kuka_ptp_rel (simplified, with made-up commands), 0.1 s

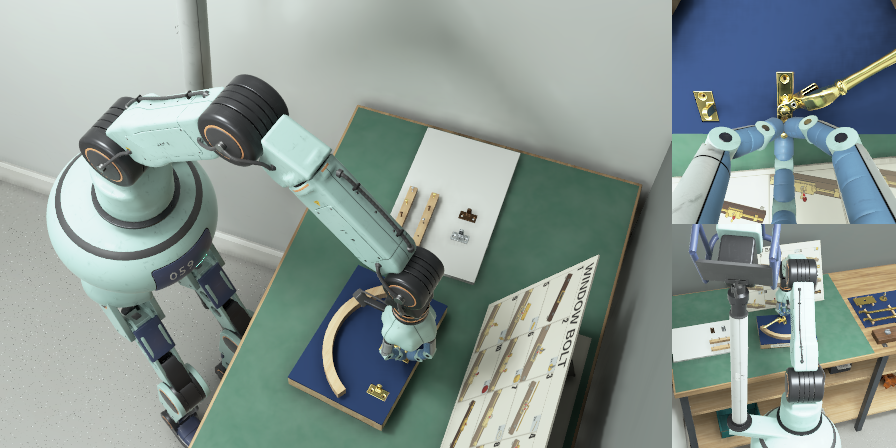R joints -12 37 86 -2 50 -62, 539 117 63, 0 0 -100, 26 97 0, 2, tips 0 -9 147, 8 4 146, -8 5 146. Torso joints 282. Base. Camera 983 -470 1550, -40 39 -83, 72 70 -2

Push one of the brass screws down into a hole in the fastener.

PTP_REL {A1 0.01, A2 0.21, A3 0.02, A4 0.00, A5 -0.23, A6 0.00}
GRIP(0.8)
